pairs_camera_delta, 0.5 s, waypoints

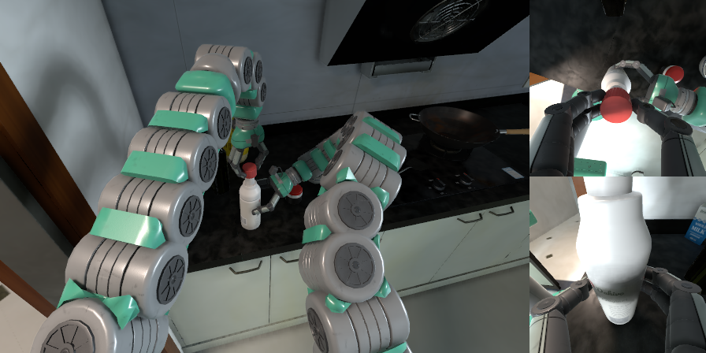R -43 87 891, -84 54 0, -38 -60 70, 58, tips 0 -39 145, 12 36 146, -12 37 147. L -45 -24 798, 0 76 66, 85 -35 40, 32, tips 0 25 145, 12 -24 146, -12 -26 146. Camera 750, 0 -76 -65

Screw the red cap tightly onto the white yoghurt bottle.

R: position x=+0 y=+0 z=+1 rotation rx=-0.1 ry=+0.0 rz=+0.0 grip=-15 thumb thumb_x=+0 thumb_y=+24 thumb_z=-6 index index_x=+0 index_y=-19 index_z=-4 middle middle_x=+0 middle_y=-19 middle_z=-4 | L: position x=+0 y=+3 z=+2 rotation rx=+0.1 ry=-0.2 rz=+0.2 grip=-15 thumb thumb_x=+0 thumb_y=-15 thumb_z=-5 index index_x=+0 index_y=+12 index_z=-4 middle middle_x=+0 middle_y=+14 middle_z=-4
